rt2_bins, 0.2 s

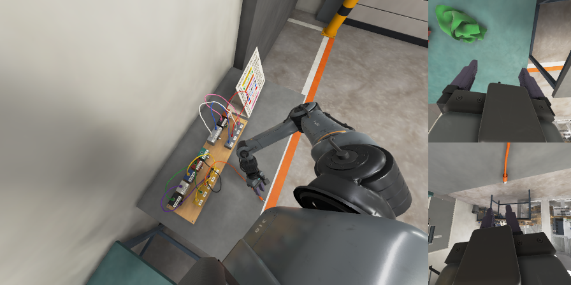R 46 -250 132, -71 15 -69, -1 -98 -20, 28. L 166 626 222, 0 0 -100, 0 -100 0, 94. Base. Head -45 68. Camera 200 -40 975, 26 -26 -93, -71 -71 0

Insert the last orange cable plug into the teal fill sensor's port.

0 121 126 110 109 147 118 180 128 128 128 128 128 128 0 128 128 128 128 128
